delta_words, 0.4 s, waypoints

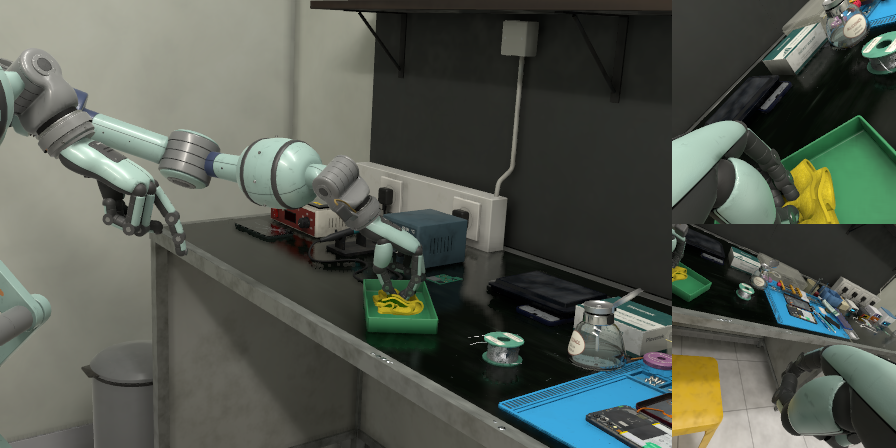R -240 267 946, 1 100 0, 99 -1 -10, 0, tips 33 78 94, 29 109 121, 5 40 64, -10 38 59. L 119 431 1303, 3 100 1, -99 3 -10, 2, tips 16 -39 122, 23 -56 124, 6 -56 124, -10 -41 58. Camera 460, 1 23 97, 100 -4 0

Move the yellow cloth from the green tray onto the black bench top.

R right 0t500500500i500500500m500500500r500500500 L right 1 up 21 tipaway 0 close 2t501493498i500505499m500505498r500499498
